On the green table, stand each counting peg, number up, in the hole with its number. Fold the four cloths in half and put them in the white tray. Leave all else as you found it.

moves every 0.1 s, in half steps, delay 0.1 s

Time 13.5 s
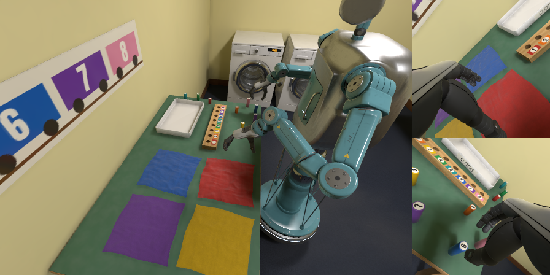C541 R586674551500600500402500520047t515516624i521578625m504578625e682628553 L536654412500600500598500479096t515512623i521394624m504394625e591617341

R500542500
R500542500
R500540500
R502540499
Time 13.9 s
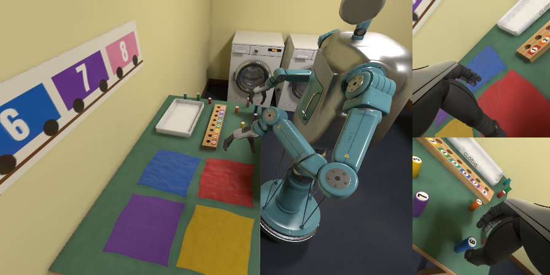C541 R586684551500600500402500520047t515516624i521578625m504578625e682630549 L536654412500600500598500479096t515512623i521394624m504394625e591617341

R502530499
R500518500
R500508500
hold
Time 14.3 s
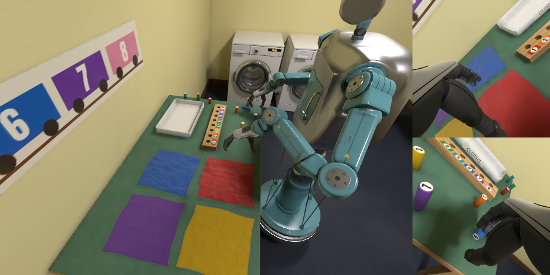C541 R586688551500600500402500520047t515516624i521578625m504578625e682631548 L536654412500600500598500479096t515512623i521394624m504394625e591617341

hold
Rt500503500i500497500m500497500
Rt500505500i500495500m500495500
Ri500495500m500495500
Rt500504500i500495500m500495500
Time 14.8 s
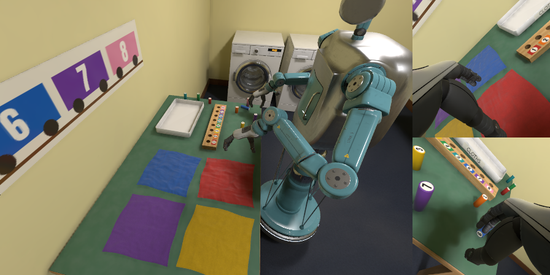C541 R586688551500600500402500520042t515518624i521575625m504575625e682631548 L536654412500600500598500479096t515512623i521394624m504394625e591617341

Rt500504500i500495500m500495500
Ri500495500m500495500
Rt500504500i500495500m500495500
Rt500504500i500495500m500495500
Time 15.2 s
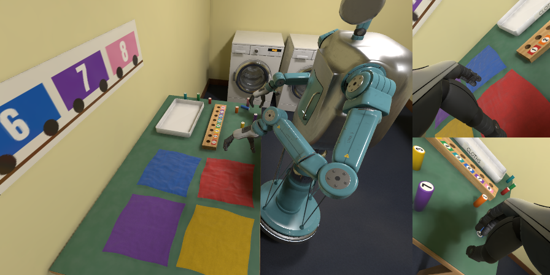C541 R586688551500600500402500520030t516523624i521568625m504568625e682631548 L536654412500600500598500479096t515512623i521394624m504394625e591617341

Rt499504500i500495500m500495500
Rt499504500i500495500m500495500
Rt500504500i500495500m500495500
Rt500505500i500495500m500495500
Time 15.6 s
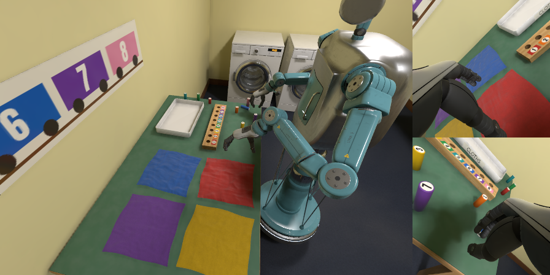C541 R586688551500600500402500520019t515528624i521562625m504562625e682631548 L536654412500600500598500479096t515512623i521394624m504394625e591617341

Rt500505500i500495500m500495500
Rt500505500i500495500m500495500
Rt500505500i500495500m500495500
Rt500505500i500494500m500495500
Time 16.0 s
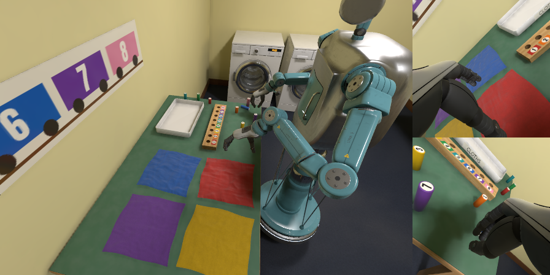C541 R586688551500600500402500520008t515533624i521556626m504556625e682631548 L536654412500600500598500479096t515512623i521394624m504394625e591617341

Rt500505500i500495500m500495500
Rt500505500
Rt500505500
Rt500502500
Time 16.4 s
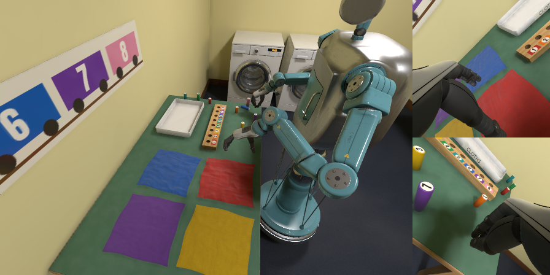C541 R586688551500600500402500520000t515538625i521551626m504551625e682631548 L536654412500600500598500479096t515512623i521394624m504394625e591617341

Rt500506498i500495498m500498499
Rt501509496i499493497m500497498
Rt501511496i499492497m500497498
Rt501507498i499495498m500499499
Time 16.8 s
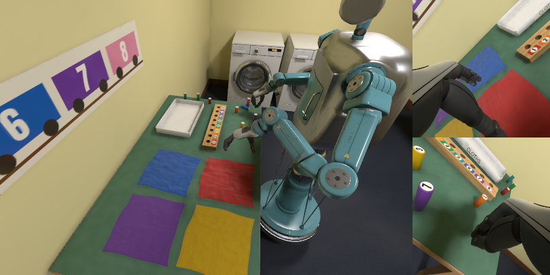C541 R586688551500600500402500520000t515541624i521550625m504549625e682631548 L536654412500600500598500479096t515512623i521394624m504394625e591617341

R496496500t501500500i500501500m500505501
R492488502t500487501i501514501m500516502
R486478504t500479500i501519501m500520501
R477470504t500481500i500519500m500514500
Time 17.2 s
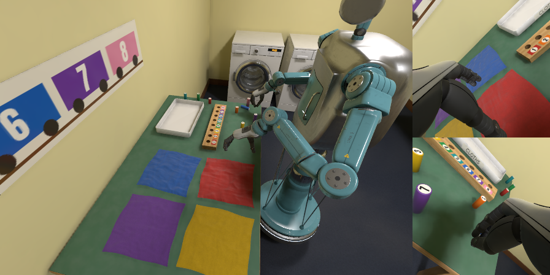C541 R584685551500600500402500520015t515532625i522561626m504563626e681631549 L536654412500600500598500479096t515512623i521394624m504394625e591617341

R465472504m500511500
R455476503
R449486500i500502499
R445496497
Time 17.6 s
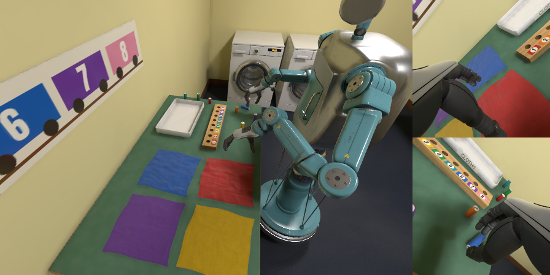C541 R575681552500600500402500520037t515521624i521572626m504573626e672634551 L536654412500600500598500479096t515512623i521394624m504394625e591617341

R442500496
R442500496
R442500496
R444502495498502501500
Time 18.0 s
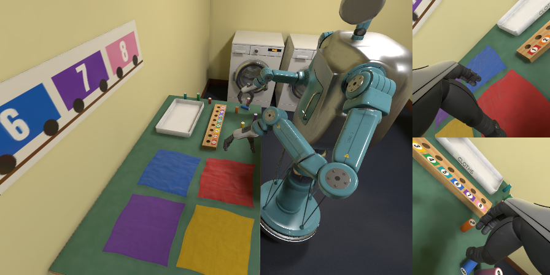C541 R565681551500600500402500520038t515520624i521573625m504573626e662637551 L536654412500600500598500479096t515512623i521394624m504394625e591617341

R447506496
R452514498
R469530499
R487546498
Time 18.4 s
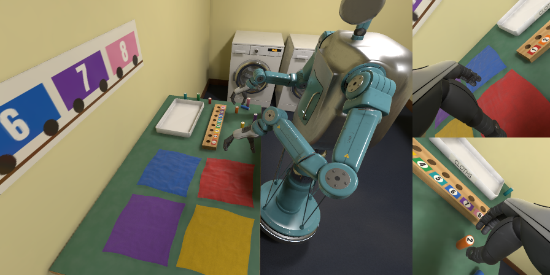C541 R554683550500600499402500521038t515520624i521573625m504573626e651639549 L536654412500600500598500479096t515512623i521394624m504394625e591617341

R497550499
R500544500
R502532499
R500520500
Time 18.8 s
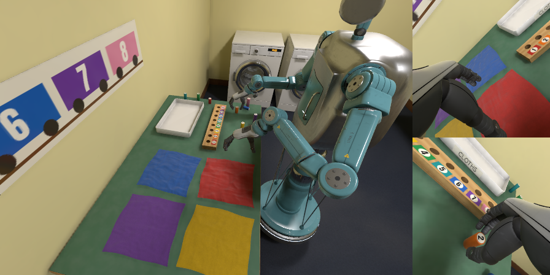C541 R553693550500600499402500521038t515520624i521573625m504573626e649641546 L536654412500600500598500479096t515512623i521394624m504394625e591617341

hold
hold
hold
Rt500505500i500495500m500494499
Ri500491500
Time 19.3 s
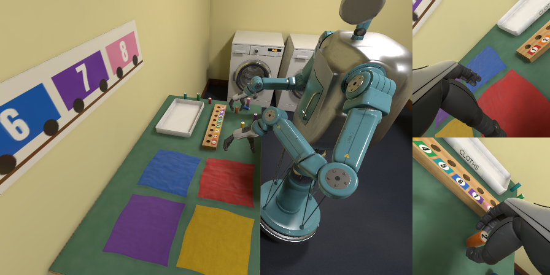C541 R553694550500600500402500521038t515520624i521573625m504573626e649641546 L536654412500600500598500479096t515512623i521394624m504394625e591617341

Rt500505500i500496500m500494499
Rt500504500i500496500m500495500
Rt500503500i500498500
Rt500503500
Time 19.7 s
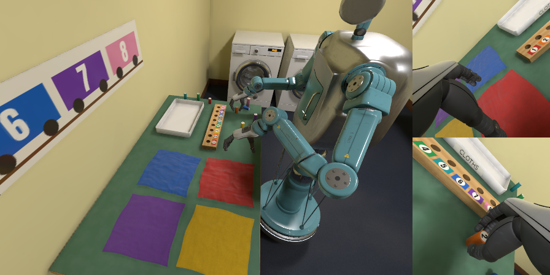C541 R553694550500600499402500521023t515527624i521565625m504565625e649641546 L536654412500600500598500479096t515512623i521394624m504394625e591617341

hold
Rt500504499i500497499m500499499
Rt500499500i500501500m500500501
Rt500503500i500498500m500499500
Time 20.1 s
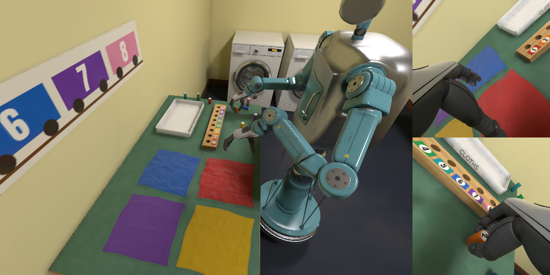C541 R553694550500600499402500521019t515529624i521563625m504564625e649641546 L536654412500600500598500479096t515512623i521394624m504394625e591617341

Rt500503500
Rt500504499m500498499
Rt500504499i500497499m500498499
Rt500502500i500498500m500498500
